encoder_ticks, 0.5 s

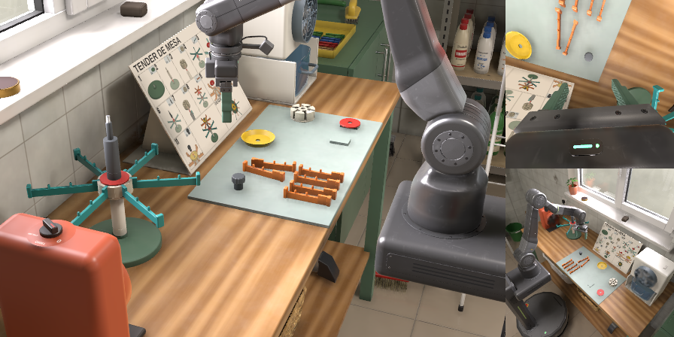R joints 0 34 83 1 62 157, 558 -63 215, 0 1 -100, -38 92 1, 83. Torso joints 537. Base. Camera 2 1255 859, 31 -82 -49, -94 -35 1
2047,2437,2997,2054,2756,3838,83,537,0,0,2048

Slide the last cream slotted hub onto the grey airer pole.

2227,2485,3016,2048,2692,3792,83,537,0,0,2048
